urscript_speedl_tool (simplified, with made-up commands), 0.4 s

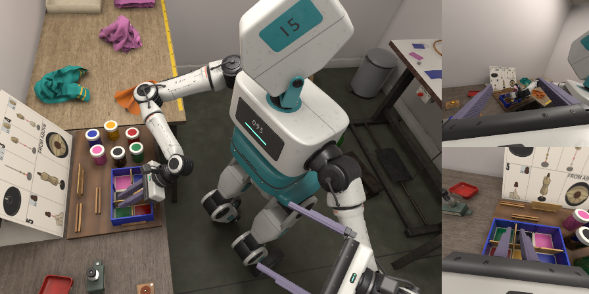R -224 985 501, -73 67 -15, -20 0 98, 24. L 184 618 249, -85 7 52, 45 -40 80, 128. Base. Camera 1042, 8 79 60, 99 -10 0

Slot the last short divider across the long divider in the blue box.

right: speedl(in_tool([0.040, 0.003, -0.060, 0.03, 0.00, -0.03]), a=5)
right: rq_move(196)
left: speedl(in_tool([0.000, 0.000, 0.000, 0.00, 0.00, 0.00]), a=5)
left: rq_move(0)
set_base([0.000, 0.000, 0.000])
